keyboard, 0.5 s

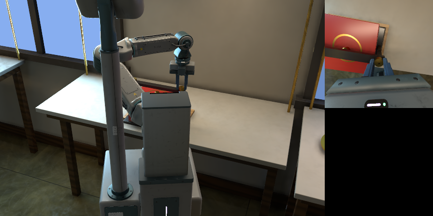R 91 740 1476, -1 100 0, 99 1 -12, 25. Base. Camera 939, 0 50 87, 100 0 0

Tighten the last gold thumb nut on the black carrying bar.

> e5 x11
